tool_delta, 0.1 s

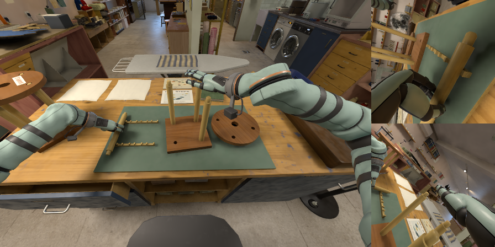R 51 248 343, -31 88 36, -58 -47 66, 25, tips 46 87 62, 23 120 81, 3 129 86. L -327 472 371, -1 92 39, -100 0 -2, 19, tips 13 -23 104, 18 -54 105, 3 -54 105. Camera 511, 0 75 66, 100 0 0

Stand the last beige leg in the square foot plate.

R499500500500500500499t500500501i500501501m500500500 L502501501500500500485t501487497i499509497m500505498
